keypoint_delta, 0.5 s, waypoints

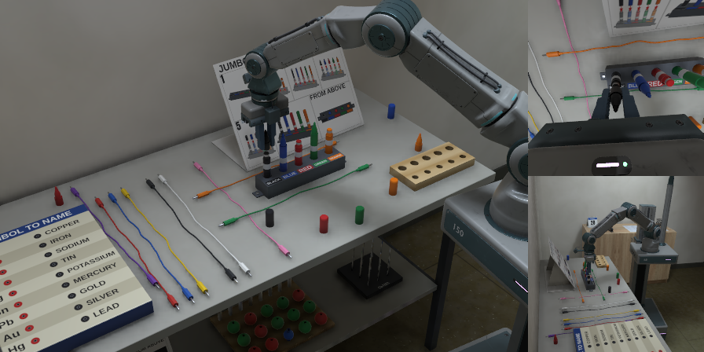R -16 913 1441, 1 100 -1, 85 0 53, 19. Base. Camera 1055, -1 58 82, 100 2 0

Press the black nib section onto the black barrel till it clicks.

R500513501516499509484499489 B500500500
